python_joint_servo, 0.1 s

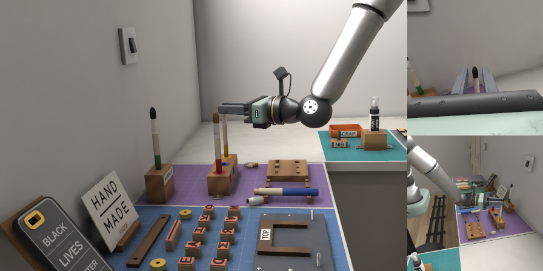R joints 70 54 42 123 -21 -67 -26, 591 -302 179, 94 -33 0, -33 -94 0, 25. Torso joints 517. Base. Camera 442 718 374, 20 -95 -25, -98 -19 -7
arm.servo_j([1.216, 0.937, 0.728, 2.148, -0.362, -1.177, -0.455])
arm.gripper.move(0.025)
torso.move(0.517)
base.move(0.000, 0.000, 0.000)

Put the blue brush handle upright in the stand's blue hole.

arm.servo_j([1.220, 0.933, 0.728, 2.159, -0.363, -1.182, -0.455])
